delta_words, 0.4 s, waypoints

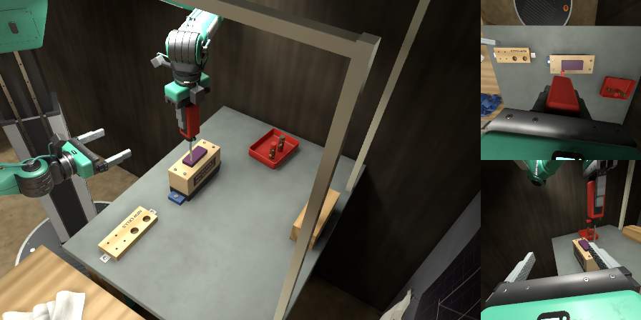R -306 670 732, 65 11 75, 75 0 -66, 110. L -101 607 770, 0 100 1, 66 -1 75, 42. Camera 903, 4 70 72, 100 -6 0

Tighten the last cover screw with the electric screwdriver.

R left 2 away 1 tipaway 0 L left 18 down 11 near 24 tipaway 0 close 10
